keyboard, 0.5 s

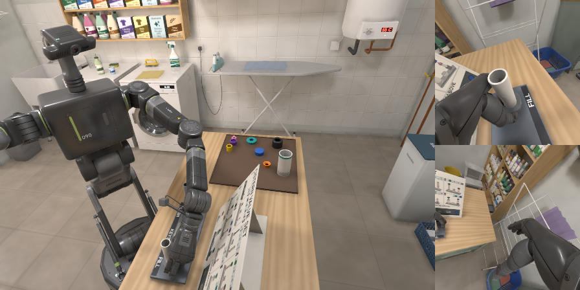R -464 335 314, 0 100 0, 59 0 -81, 96, tips 15 -12 123, 21 106 124, 4 106 125, -13 107 122, -28 104 102. L -196 763 440, -38 92 4, 8 0 100, 47, tips 16 -14 124, 24 -76 125, 6 -76 125, -10 -42 56, -22 -42 51. Base. Camera 1654, -3 57 82, 100 6 0

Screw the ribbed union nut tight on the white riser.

L> a1 e3 x15 thumb -1 9 2 index 1 -4 1 middle 1 -3 1 ring -1 -1 0
